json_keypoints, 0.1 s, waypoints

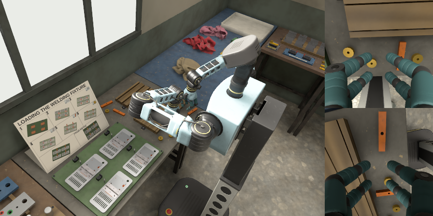R 327 -221 69, 0 0 -100, -98 20 0, 25, tips 19 -21 131, 19 21 131, -19 20 131, -19 -20 131. L 338 -40 69, 0 0 -100, -4 -100 0, 21, tips 19 19 131, 19 -19 131, -19 -19 131, -19 19 131. Base. Camera -91 846 1139, 34 -62 -70, -82 -57 10
{"right": {"points": [327.1, -220.9, 188.9, 349.0, -225.0, 68.8, 304.6, -216.1, 68.9], "thumb": [18.9, -20.6, 130.7], "index": [18.6, 20.8, 130.9], "middle": [-18.6, 20.4, 131.1], "ring": [-18.6, -20.4, 131.3]}, "left": {"points": [337.7, -40.4, 189.4, 336.8, -60.6, 69.4, 338.6, -19.8, 69.5], "thumb": [18.6, 18.6, 130.9], "index": [18.6, -18.5, 131.1], "middle": [-18.6, -18.7, 131.1], "ring": [-18.6, 18.6, 130.9]}, "base": [0.0, 0.0, 0.000]}

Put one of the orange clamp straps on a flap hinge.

{"right": {"points": [327.6, -220.1, 189.0, 349.4, -224.3, 68.9, 304.9, -215.5, 69.1], "thumb": [18.9, -21.1, 130.7], "index": [18.6, 21.7, 130.8], "middle": [-18.6, 20.7, 131.0], "ring": [-18.6, -20.7, 130.9]}, "left": {"points": [337.9, -39.0, 189.3, 337.3, -60.2, 69.4, 338.9, -18.7, 69.2], "thumb": [18.6, 18.7, 130.1], "index": [18.6, -19.0, 130.5], "middle": [-18.6, -19.1, 130.5], "ring": [-18.6, 19.1, 130.4]}, "base": [-19.9, -62.9, 0.002]}
